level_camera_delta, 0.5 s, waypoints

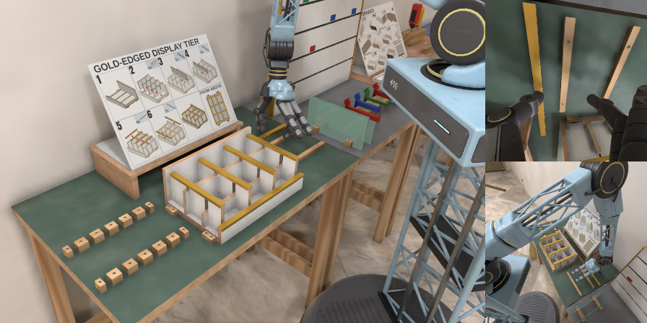R 129 711 1290, -1 96 -27, 74 -17 -65, 80, tips 0 -54 176, 30 123 158, 0 50 178, -30 123 158. Base. Camera 768, 2 55 84, 100 -3 0

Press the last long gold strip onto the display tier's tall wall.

R469470505507500493472t500515485i500502499m500484483r500502499 B500500500
